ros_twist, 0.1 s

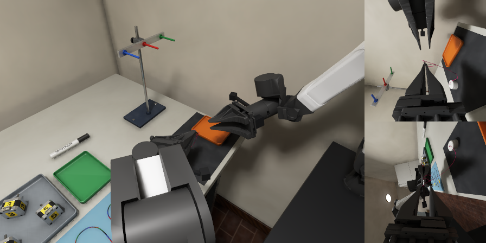R 442 -127 140, 34 91 -22, -34 -10 -94, 23. L 459 -60 131, 35 -94 -2, -28 -9 -96, 2. Camera 180 246 557, 54 -51 -67, -68 -73 0

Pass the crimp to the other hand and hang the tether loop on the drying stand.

right_twist: {linear: {x: 0.000, y: 0.012, z: 0.016}, angular: {x: 0.01, y: -0.15, z: 0.11}}
right_gripper: {position: 0.023}
left_twist: {linear: {x: -0.002, y: 0.000, z: 0.003}, angular: {x: 0.00, y: 0.00, z: 0.00}}
left_gripper: {position: 0.000}
